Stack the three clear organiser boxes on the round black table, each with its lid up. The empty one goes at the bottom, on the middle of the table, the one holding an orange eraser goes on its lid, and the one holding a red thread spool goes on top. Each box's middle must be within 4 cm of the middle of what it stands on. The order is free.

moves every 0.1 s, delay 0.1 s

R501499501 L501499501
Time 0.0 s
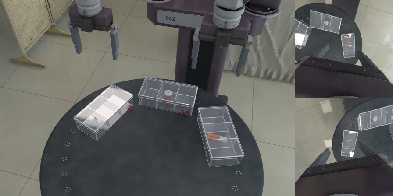C547 R460642430500600500597500474110e489546479 L547635404500600500597500474110e579546455

R501506496499503500500 L504508498499498500500
R502516488497508501500 L509523492497494501500
R503526480494512502500 L514537487496490501500
R503532475493515503500 L516545484494488501500
R503538475493516504500 L515550485493487501500
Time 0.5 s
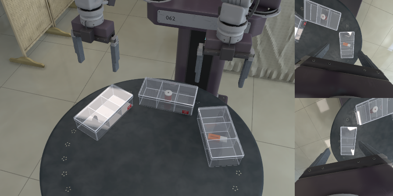C547 R461652422497600494591500459110e488550473 L552649399500600495599500486110e579549450

R503544477493515504500 L512553489493487501500
R502547483494512503500 L509552493494487500500
R501547489496508502500 L505550496494489500500
R500539495 L502540498495493500500
R500526498 L500527500
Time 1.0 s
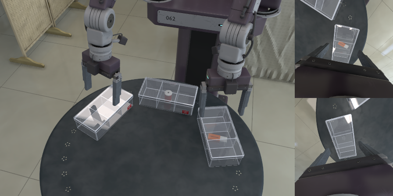C547 R461675414491599488582500442110e486559463 L556675395501599486600500506110e575557442

R501512500 L500513501
R501503501 L501504501
hold
hold
hold
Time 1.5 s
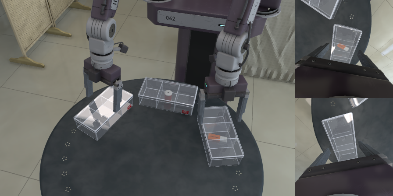C547 R461680413491599487582500443110e485564460 L556680394501599484600500507110e573561439

hold
R501499501
L501499502
R501498501
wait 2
R501501501 L501500500
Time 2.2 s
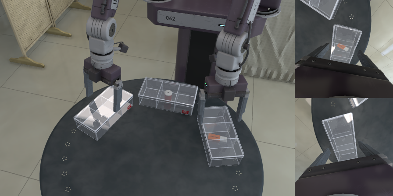C547 R461680414491599487582500443110e485563460 L556680395501599484600500507110e573561439

R501509501 L500508500
R501518501 L500517501
R500522500 L500522501
R500520500 L500521501
R501513501 L500513501
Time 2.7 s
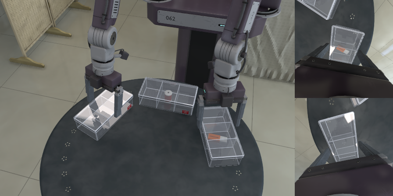C547 R461688413491599487582500443110e484568457 L556688395502599485600500507110e571565436

R501506501 L501506501
hold
hold
hold
R500499501500500500487 L500499500500500500487
hold
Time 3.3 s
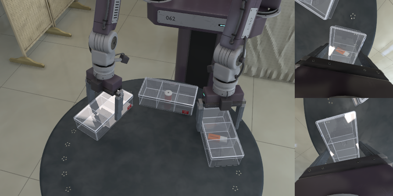C547 R462690414491599487582500443110e483571456 L556690395501599484600500507110e570568434

R501500500 L501500501
hold
hold
R501500501500500500496 L501500501500499500496
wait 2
R501491501
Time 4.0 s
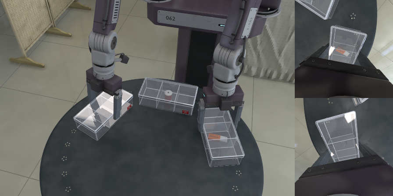C547 R461690413491599487582500443100e483571456 L556690395502599484600500508100e570568434

R501480501
R501465501
R502455499
R510455492
R520464482500501500500
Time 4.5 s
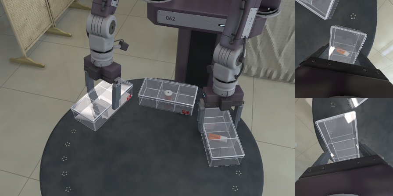C547 R462675413491599487582500443100e485562461 L556690395502599484600500508099e570568434

R529483473500502500500
R535501468500502500500
R538512465
R538515465499501500500
R538516466499502500500
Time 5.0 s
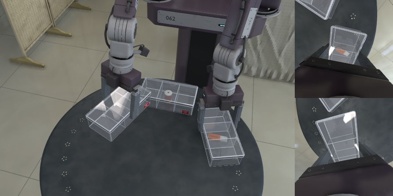C547 R479672397490599489580501440100e495564456 L556690395502599484600500508099e570568434

R537517466499502499500
R536518467498502499500
R535519468
R528522475499501500500
R519525483
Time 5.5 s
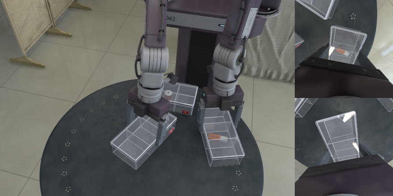C547 R499684379490599489578501437100e508587443 L556690395502599484600500508099e570568434

R509521491
R503515497
R500507500
hold
hold
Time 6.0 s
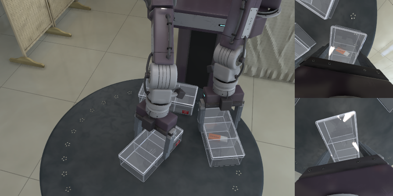C547 R502691376490599488578500437100e509595442 L556690395502599484600500508099e570568434

R499500501500500500510
hold
R500500501
hold
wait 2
R500483501 L500491501500502500500
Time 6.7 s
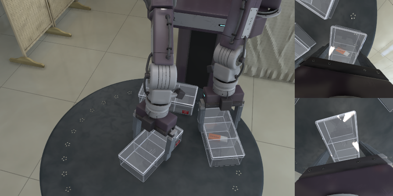C547 R502691376490599488578500437110e509595442 L556690395502599484600500508099e570568434

R498467502 L499480500500504500500
R491457508500500499500 L496464499500509501500
R481458516501500499500 L491454499500515500500
R469466523502500498500 L475459495500518500500
R460477528503500498500 L458471490500519500500
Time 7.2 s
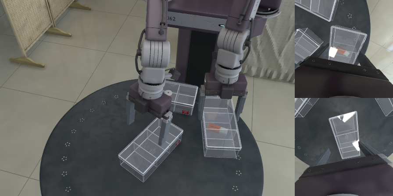C547 R496673380491599489578500437110e506581445 L553675394499599485600500491099e573560440

R455486530504500497500 L448484487500519500500
R454490532505500497500 L445493486499519500500
R455491532504501498500 L445497486499519501500
R455491532504501498500 L448497487499518502500
R455493533504500498500 L452499488499516502500
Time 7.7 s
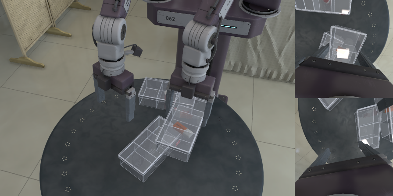C547 R472666396496600495577499437110e493569453 L525669387494599487590499457099e563567440

R457498532504500498500 L458502489499515501500
R467510524503500498500 L467509491499512501500
R478519516502500499500 L476515494499509501500
R490514508 L488516496499505501500
R498504503 L497513498
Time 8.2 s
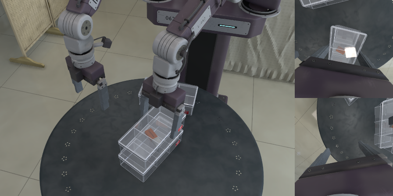C547 R454671408501600499578499437110e480570458 L506675382491599488578500437099e553588436

L501506500
hold
hold
L501500501
L501501501500500500510
hold
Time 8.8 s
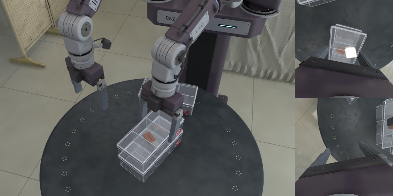C547 R454671408500600500578500437110e480570458 L506676382490599488578500437099e553589436

hold
hold
hold
hold
hold
hold
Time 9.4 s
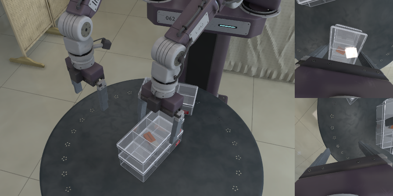C547 R454671408500600500578500437110e480570458 L506677382490599488578500437110e553590436

L502499501
hold
L502498501
hold
hold
L502483501500501500500
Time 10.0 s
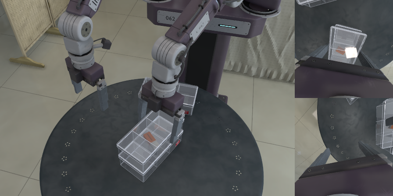C547 R454671408500600500578500437110e480570458 L506676382490599488578500437110e553589436

L502468504500502500500
L505467514500508501500
L509475524500515500500
L512485529500519500500
L512494531501520500500
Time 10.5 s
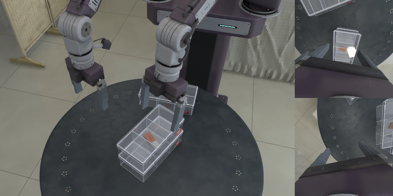C547 R454671408500600500578500437110e480570458 L508664387489599489569500428110e556575440

L511500531501520500500
L511502530500520499500
L511503530500519499500
L512503531501519500500
L512503531501520500500
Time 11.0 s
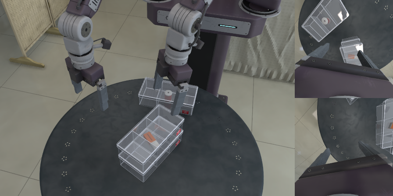C547 R454671408500600500578500437110e480570458 L513664403486599493538499408110e560562447

L512503530501520500500
L511503530501519500500
L511504530500519500500
L512506531500520500500
L512510530500520500500
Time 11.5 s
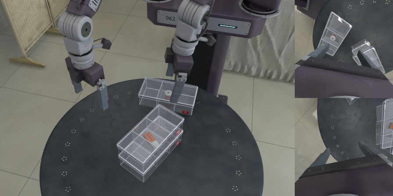C547 R454671408500600500578500437110e480570458 L519666419484599499503499400110e563555452

L511519527501518500500
L509527523501514499500
L506526514500508499500
L503519505500503500500
L501510501
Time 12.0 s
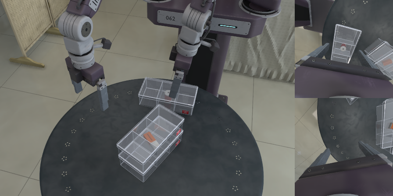C547 R454671408500600500578500437110e480570458 L524678432485599504474500403110e560558452

hold
hold
hold
L501508500
L500518499500501500500
L500522499
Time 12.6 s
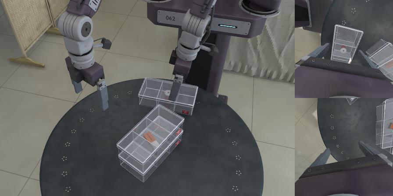C547 R454671408500600500578500437110e480570458 L524683432485599504474500404110e557561450

L501520500
L502513501
L501506501
hold
hold
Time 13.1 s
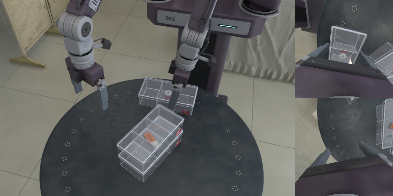C547 R454671408500600500578500437110e480570458 L523690431485599504473500404110e555566448

L501499500500500500487
L501500500
L501500501
hold
hold
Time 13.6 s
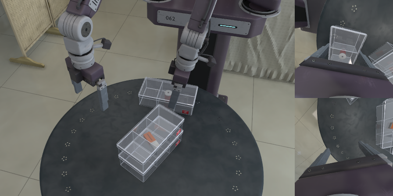C547 R454671408500600500578500437110e480570458 L523690431485599504473500404099e555566448

hold
L501491500500499501496
L501481500500497501500
L501471500500491500500
L501463501500486500500
L500459499500483500500
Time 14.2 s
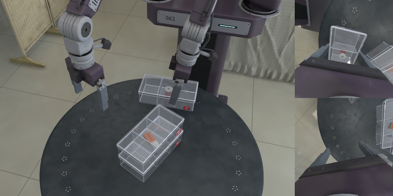C547 R454671408500600500578500437110e480570458 L523681431485599503482500402099e560558453

L500458497500482500500
L497460489500482500500
L494464481500482500500
L491472473500481500500
L488478467500481500500
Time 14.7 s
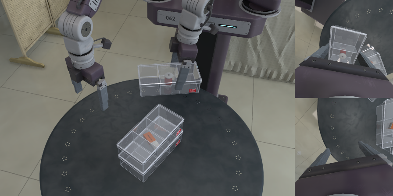C547 R454671408500600500578500437110e480570458 L522662427485599498512500401099e566550458

L487485463500482501500
L487490461499482501500
L487494460499482501500
L486496461499482501500
L486498461499482501500
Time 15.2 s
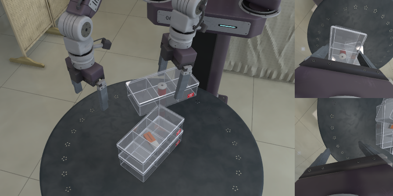C547 R454671408500600500578500437110e480570458 L515655406487599494546500411099e563556451

L486498462499482500500
L488499465499484500500
L490502469499486501500
L492509475499488501500
L494514482499490501500
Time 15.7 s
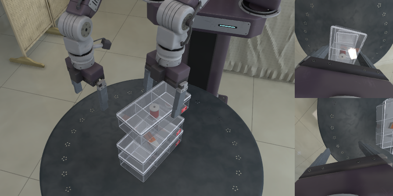C547 R454671408500600500578500437110e480570458 L508656385490599490573500431099e556577439

R501499501 L496514490499494501500
L499511497
L501506500
hold
hold
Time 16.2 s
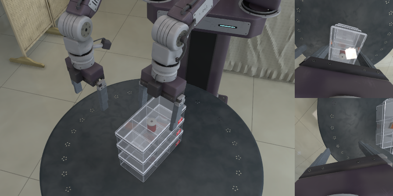C547 R454671408500600500578500437110e480570458 L506662382490599488578500437100e554583437

hold
L501500501499500500510
hold
hold
hold
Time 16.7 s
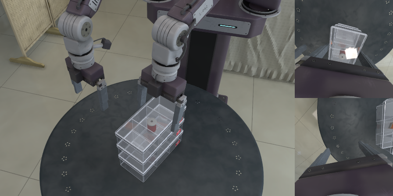C547 R454671408500600500578500437110e480570458 L506662382490599488578500437110e554583437

L502491501
L503476503
L507464508
L513458515
L518462521
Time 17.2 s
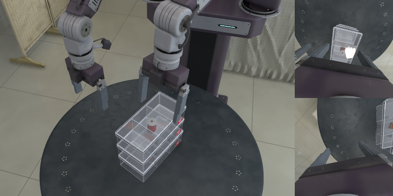C547 R454671408500600500578500437110e480570458 L508652384490599487578500437110e556577439

L522472526
L524481527
L523485526
L517489519
L509495510
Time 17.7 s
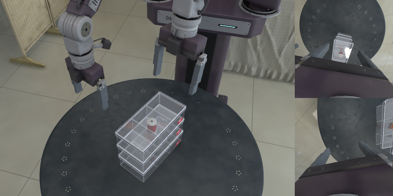C547 R454671408500600500578500437110e480570458 L519639397490599487578500437110e567553452

hold
hold
hold
hold
hold
hold
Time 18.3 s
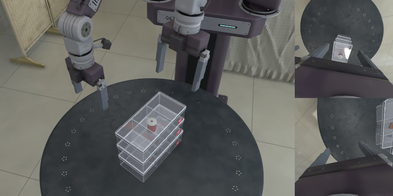C547 R454671408500600500578500437110e480570458 L520639398490599488578500437110e567553452

hold
hold
hold
hold
hold
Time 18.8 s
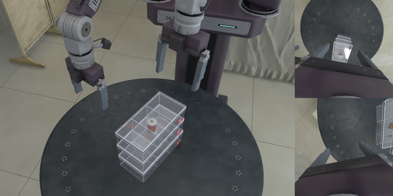C547 R454671408500600500578500437110e480570458 L520639398490599488578500437110e567553452

hold
hold
hold
hold
hold
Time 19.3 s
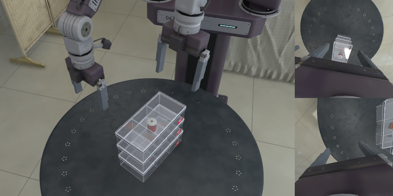C547 R454671408500600500578500437110e480570458 L520639398490599488578500437110e567553452

done
